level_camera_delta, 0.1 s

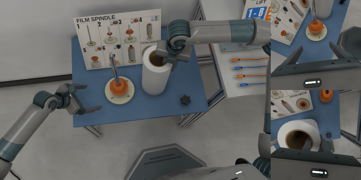R 136 858 413, 0 100 0, 97 0 -25, 28. L -223 977 313, 47 82 33, 58 0 -81, 121. Camera 1096, -1 94 34, 100 1 0

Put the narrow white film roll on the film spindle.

R500482500500500500482 L500483501
